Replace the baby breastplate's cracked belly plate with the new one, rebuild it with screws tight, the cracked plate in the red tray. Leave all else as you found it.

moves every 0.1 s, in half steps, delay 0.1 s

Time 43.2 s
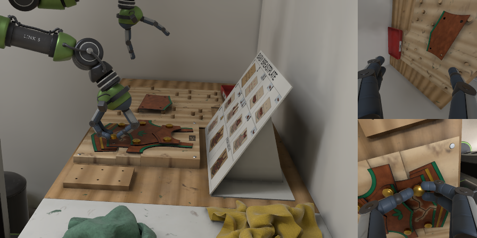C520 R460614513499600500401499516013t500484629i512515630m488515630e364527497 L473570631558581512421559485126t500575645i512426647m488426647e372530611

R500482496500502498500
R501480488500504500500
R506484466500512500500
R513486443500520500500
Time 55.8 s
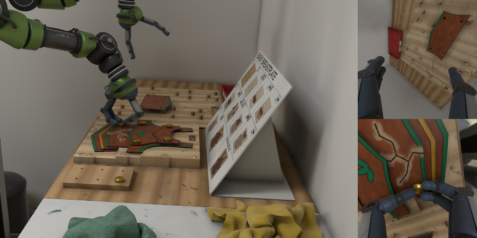C520 R460618547498600499401499512009t500488627i512516631m488512630e382531496 L473570631558581512421559485126t500575645i512426647m488426647e372530611

R498500498502436496500
hold
hold
R500500498
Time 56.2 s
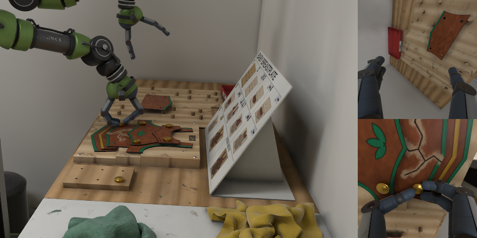C520 R460618547500600500403500476009t500488627i512516631m488512630e379530495 L473570631558581512421559485126t500575645i512426647m488426647e372530611

hold
hold
R500498498t500505497i500493496m500496497
R500498498500506500500t500502499i500497499m500498499
R500496498500522500500t500499500i500501500m500501500
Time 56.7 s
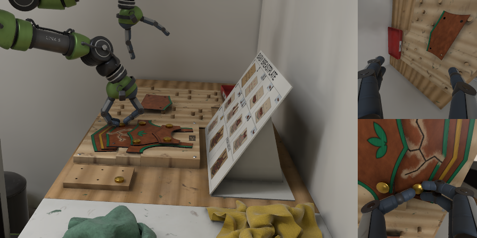C520 R460618547500600500403500476009t500488627i512516632m488512630e379530495 L473570631558581512421559485126t500575645i512426647m488426647e372530611

R500494498500544500500t500498500i500502500m500502500
R498494498500578500500t500496500i500504500m500504500
R500494498500608500500t500495500i500505500m500505500
R500496500500630500500t500495501i500503499m500506500
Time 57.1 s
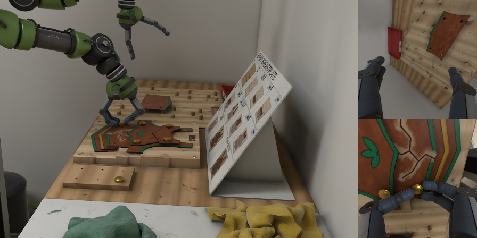C520 R460617546499600500401499513016t500484627i512519632m488516631e382531496 L473569631558581512421559485126t500575645i512426647m488426647e372530611

R502496500500640498500t500496501
R500498500500646498500t500497502i500500499
R500498500498646500500t500498501
R498498498498648500500t500498501
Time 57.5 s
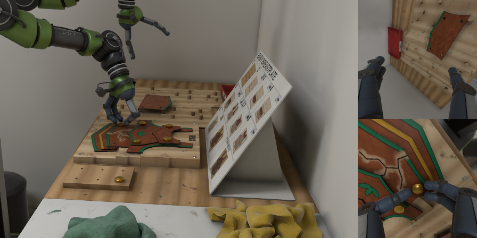C520 R460617546500600501442500581023t500480629i512520631m488520631e391531505 L473570631558581512421559485126t500575645i512426647m488426647e372530611

R496498498498646502500
R496498498500646502500
R496498500500646502500
R496498500500646502500
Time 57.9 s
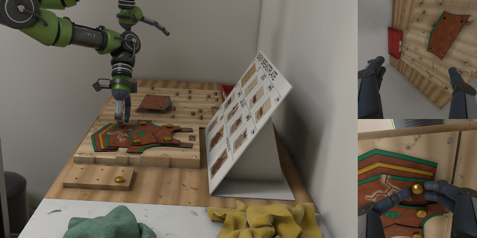C520 R460617547501600501532499595024t500479629i512520630m488520631e401530512 L473570631558581512421559485126t500575645i512426647m488426647e372530611

R496498500500646500500
R496498498500646502500
R498498500500646502500
R498498498500646502500
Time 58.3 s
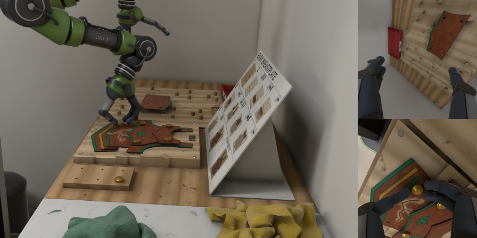C520 R460617547501600500588499548024t500479629i512520630m488520631e406529513 L473570631558581512421559485126t500575645i512426647m488426647e372530611

R498498500500646502500
R498500500500646502500
R498500500502646502500
R498498500502646500500
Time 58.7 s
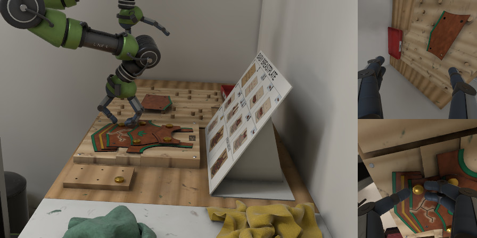C520 R460617547500600500594500467024t500479629i512520630m488520631e403530509 L473570631558581512421559485126t500575645i512426647m488426647e372530611

R498498500500646500500
R498498500500646500500
R498498500500646500500
R498500500502646498500
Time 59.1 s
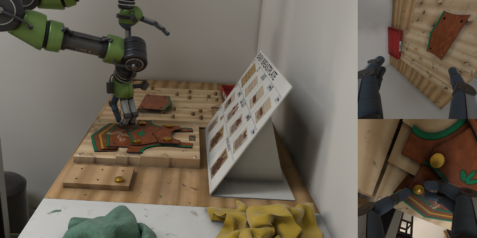C520 R460617547499600499538499408024t500479629i512520630m488520631e391531504 L473570631558581512421559485126t500575645i512426647m488426647e372530611

R500500500502644498500
R500502500502634498500
R500504498500622498500
R498504498500602498500
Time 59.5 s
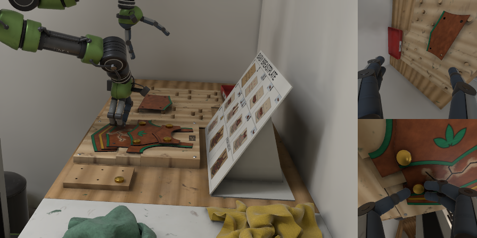C520 R460617547499600500461499408024t500479629i512520630m488520631e380531499 L473569631558581512421559485126t500575645i512426647m488426647e372530611

R498504500500568496500
hold
hold
hold
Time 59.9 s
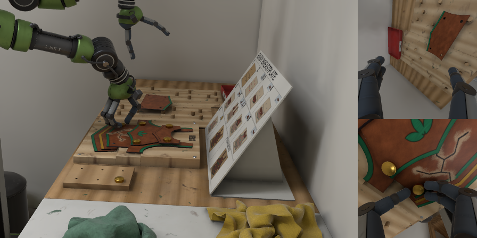C520 R460618547500600500435500424024t500479629i512520630m488520631e378530497 L473570631558581512421559485126t500575645i512426647m488426647e372530611

hold
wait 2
R498498500502498500500t500505500i500495500m500495500
R498500500502496500500
R498500498502494502500t500505500i500495500m500495500
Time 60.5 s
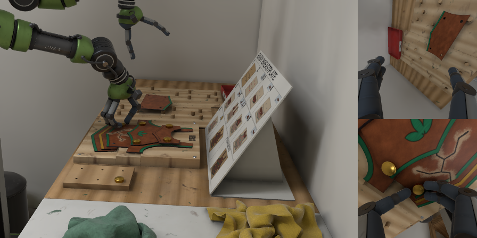C520 R460618547500600500436501423016t500483629i512517630m488516631e377530497 L473570631558581512421559485126t500575645i512426647m488426647e372530611

R498500498500490502500t500505500i500495500m500495500
R498498500500476500500t500502500i500495500m500495500
R498498500500454500500t500501500i500499500m500499500
R498500500500420500500t500502498i500498498m500499498
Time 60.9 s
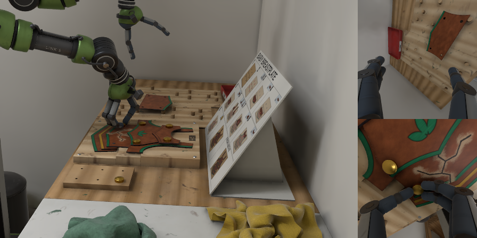C520 R460618547500600500446500416013t500484630i512515631m488514631e378530498 L473570631558581512421559485126t500575645i512426647m488426647e372530611

R500500502500388500500t500505497i500497498m500498498
R500498502500366500500t500506496i500496497m500497497
R498498502502356500500t500505497i500496498m500496498
R498498502502354500500t500504498
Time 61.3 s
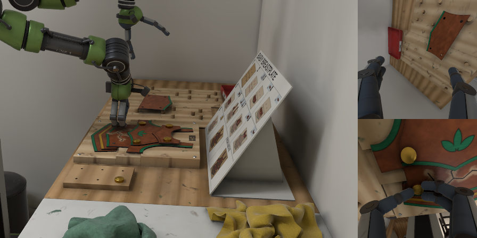C520 R460618547500600499512499401011t500486628i512516631m488514630e386531502 L473570631558581512421559485126t500575645i512426647m488426647e372530611

R498498500502354502500i500495497
R500498500500354502500i500495498
R500498500500354502500
R500498500498354500500
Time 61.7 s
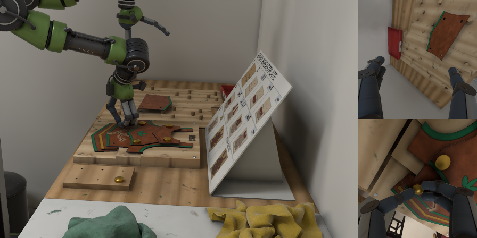C520 R460618547500600500582500442010t500487627i512515631m488514630e399531507 L473570631558581512421559485126t500575645i512426647m488426647e372530611

R498500500498354500500
R498500500498354500500
R498500500498354500500
R500500500498354500500
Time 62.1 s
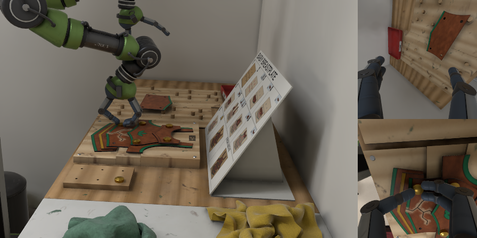C520 R460618546500600501595500532010t500487627i512515631m488514630e406529512 L473570631558581512421559485126t500575645i512426647m488426647e372530611

R500500500498354500500
R500500500498354500500
R500500500498354498500
R500500500498352498500
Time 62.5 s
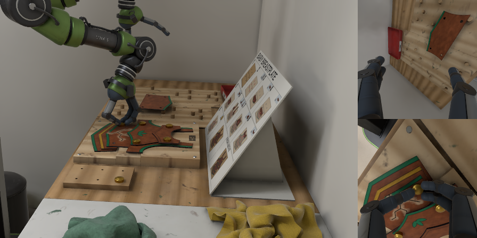C520 R460618546499600501550500587010t500487627i512515631m488513630e405529514 L473570631558581512421559485126t500575645i512426647m488426647e372530611

R500500500500352496500
R500500500500352498500
R500500500500352498500
R500500500500352496500
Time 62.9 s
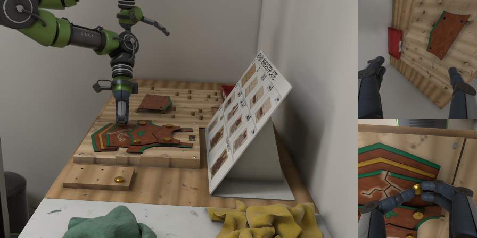C520 R460618547499600501468499595010t500487627i512515631m488513630e396531509 L473570631558581512421559485126t500575645i512426647m488426647e372530611

R500500500500352496500
R500500500502352496500
R500500500502356496500
R498502500502366496500
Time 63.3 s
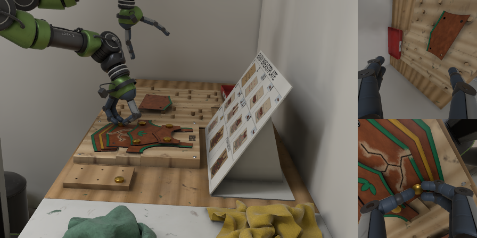C520 R460617547498600500405498531010t500487627i512515631m488513630e386531499 L473570631558581512421559485126t500575645i512426647m488426647e372530611

R498502500502376496500
R498502500502398496500
R500502500502434496500
hold
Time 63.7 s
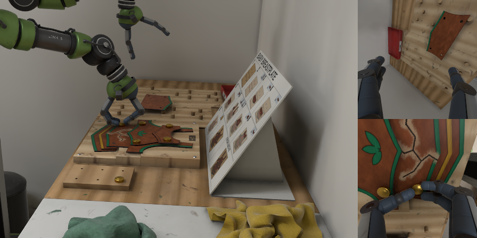C520 R460617547500600500402500478010t500487627i512515631m488513630e379530495 L473570631558581512421559485126t500575645i512426647m488426647e372530611

hold
hold
hold
hold
R498500500500506500500t500501500i500498498m500499499
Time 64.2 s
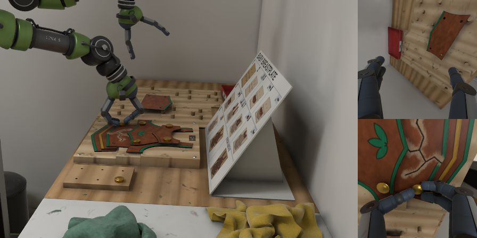C520 R460617547500600500403500476010t500487627i512515631m488513630e379530495 L473569631558581512421559485126t500575645i512426647m488426647e372530611

R500498498500522500500t500497501i500501499m500503499
R500496498500544500500t500493502i500505500m500506500
R498494498500578500500t500492502m500506500
R500496500502608500500t500493502m500505501
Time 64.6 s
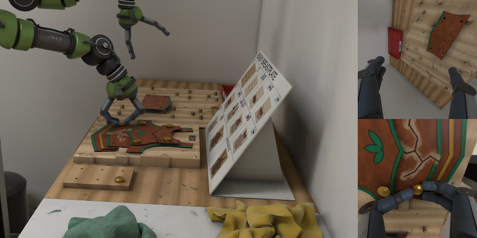C520 R460617546499600500400499505021t500480629i512519630m488518630e380530495 L473570631558581512421559485126t500575645i512426647m488426647e372530611

R502496500500630498500t500497501
R502496500500640498500
R500496500498644498500
R498498500498646498500
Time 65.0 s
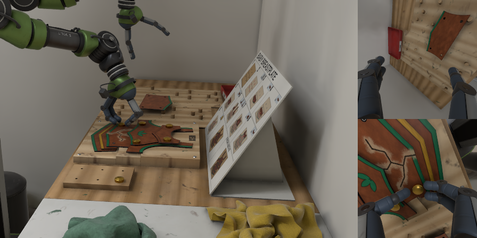C520 R460617546500600501426499567024t500478630i512520631m488520630e389531502 L473570631558581512421559485126t500575645i512426647m488426647e372530611

R498498500498648500500
R498498500498648500500
R496498500500646502500
R496498500500646502500
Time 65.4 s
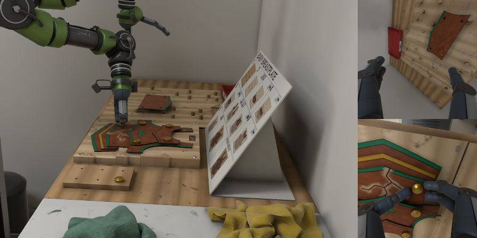C520 R460617547501600500501500600024t500478630i512520631m488520630e399530511 L473570631558581512421559485126t500575645i512426647m488426647e372530611

R496498498502646502500
R498498498502646500500
R496498498500646502500
R498498500500646502500
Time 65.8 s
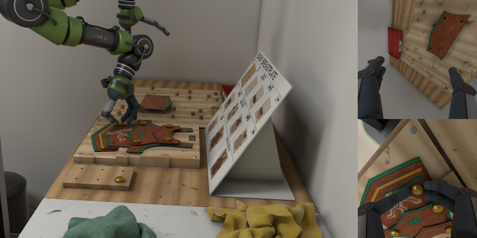C520 R460617547501600501576499565024t500478630i512520631m488520630e405529514 L473570631558581512421559485126t500575645i512426647m488426647e372530611

R498500500500646504500
R498500500500646502500
R498500500500646502500
R496498500500646500500
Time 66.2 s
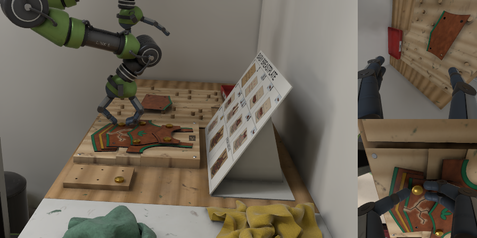C520 R460617547500600500599500487024t500478630i512520631m488520631e404530510 L473570631558581512421559485126t500575645i512426647m488426647e372530611

R498498500500646500500
R498498500502646500500
R498498500502646500500
R498498500502646500500
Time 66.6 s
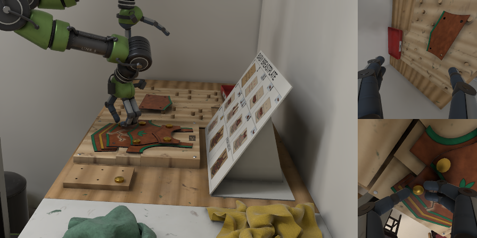C520 R460617547500600499556500417024t500478630i512520631m488520630e394531505 L473570631558581512421559485126t500575645i512426647m488426647e372530611

R498498500502646500500
R500500498500644498500
R500502498500634498500
R500504498500622498500
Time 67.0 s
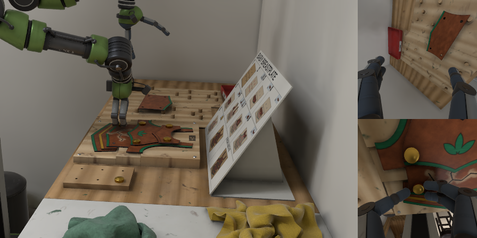C520 R460617547498600499469499405024t500478630i512520631m488520631e382531500 L473570631558581512421559485126t500575645i512426647m488426647e372530611

R500506500502602496500
R498504502502566496500
hold
R498498500500510498500
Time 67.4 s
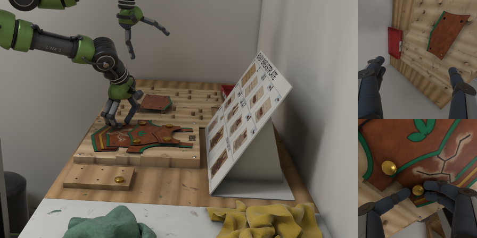C520 R460618547500600501437500423024t500478630i512520631m488520630e378530497 L473570631558581512421559485126t500575645i512426647m488426647e372530611

hold
hold
Rt500502500i500498500m500498500
R498500500500498500500t500505500i500495500m500495500
R498502500500494500500t500505500
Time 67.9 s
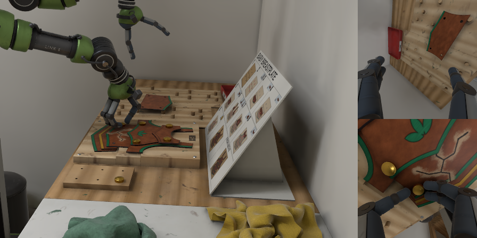C520 R460618547500600500436500423019t500481630i512517631m488517631e377530497 L473570631558581512421559485126t500575645i512426647m488426647e372530611

R498500500500490500500t500505500i500495500m500495500
R498500498500474500500t500505500i500495500m500495500
R498498500500454500500t500500499i500500499m500495500
R498500500500420500500t500501499i500499499m500499499
